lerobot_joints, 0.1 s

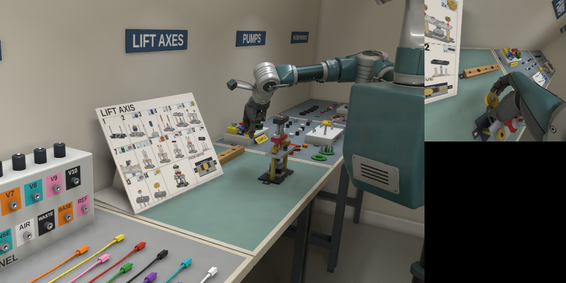R joints 103 30 -104 95 -116 85 -83, 621 -82 155, -1 0 -100, 87 -49 -1, 31, tips 15 22 124, 24 68 126, 6 69 125, -10 42 56, -22 42 51. Torso joints 689. Base. Camera -406 837 504, 77 -57 -27, -58 -81 5
{"j1.pos": 102.9, "j2.pos": 29.7, "j3.pos": -103.8, "j4.pos": 94.8, "j5.pos": -116.2, "j6.pos": 84.9, "j7.pos": -83.3, "grip.pos": 32, "thumb_x.pos": 15.4, "thumb_y.pos": 22.5, "thumb_z.pos": 124.2, "index_x.pos": 23.7, "index_y.pos": 68.3, "index_z.pos": 125.7, "middle_x.pos": 6.4, "middle_y.pos": 68.6, "middle_z.pos": 125.4, "ring_x.pos": -10.3, "ring_y.pos": 42.1, "ring_z.pos": 56.1, "little_x.pos": -21.9, "little_y.pos": 41.7, "little_z.pos": 50.8, "t1.pos": 689.3, "forward.pos": 0.0, "left.pos": 0.0, "turn_left.pos": 0.0}

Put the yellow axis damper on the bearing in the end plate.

{"j1.pos": 107.7, "j2.pos": 34.0, "j3.pos": -100.6, "j4.pos": 96.7, "j5.pos": -112.1, "j6.pos": 83.1, "j7.pos": -95.6, "grip.pos": 17, "thumb_x.pos": 16.3, "thumb_y.pos": 31.4, "thumb_z.pos": 123.1, "index_x.pos": 23.2, "index_y.pos": 63.4, "index_z.pos": 124.6, "middle_x.pos": 6.2, "middle_y.pos": 64.0, "middle_z.pos": 123.9, "ring_x.pos": -10.6, "ring_y.pos": 42.2, "ring_z.pos": 56.0, "little_x.pos": -21.3, "little_y.pos": 41.1, "little_z.pos": 51.2, "t1.pos": 689.3, "forward.pos": 0.0, "left.pos": 0.1, "turn_left.pos": 0.0}
